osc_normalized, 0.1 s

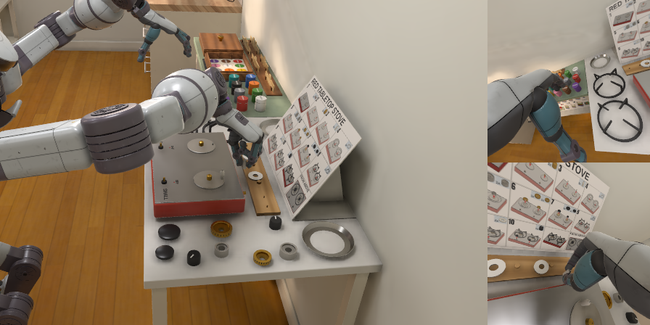R 849 -46 99, 1 1 -100, 84 -54 0, 0, tips 22 45 152, 25 72 154, 9 55 79. L 642 415 244, 1 0 -100, -94 -34 -1, 119, tips 22 29 142, 30 -145 144, 6 -145 145. Base. Camera 576 -1195 843, 19 82 -53, 98 -18 8

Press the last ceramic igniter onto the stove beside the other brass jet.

[-0.060, 0.126, 0.020, 0.002, -0.003, -0.064, 1.00, 0.000, 0.000, 0.000, 0.000, 0.000, 0.000, 0.000, 0.000, 0.000, 0.000, 0.000, 0.000, 0.000, 0.000, 0.000, -1.00, 0.000, 0.000, 0.000, 0.000, 0.000, 0.000, 0.000, 0.000, 0.000, 0.000, 0.000, 0.000]
